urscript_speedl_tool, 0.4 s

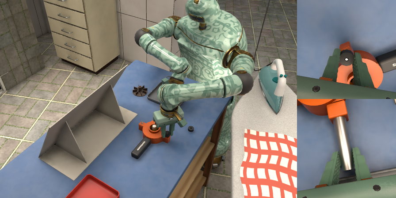R 84 882 937, -31 83 -47, -84 0 55, 24. L 77 854 768, -1 100 -1, -94 -1 -34, 23. Base. Camera 1722, 0 66 76, 100 0 0

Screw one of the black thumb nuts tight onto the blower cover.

speedl(in_tool([0.000, 0.000, 0.000, 0.00, 0.00, 0.00]), a=5) # right
rq_move(255) # right
speedl(in_tool([0.000, 0.000, 0.000, 0.01, 0.00, 0.03]), a=5) # left
rq_move(171) # left
set_base([0.000, 0.000, 0.000])
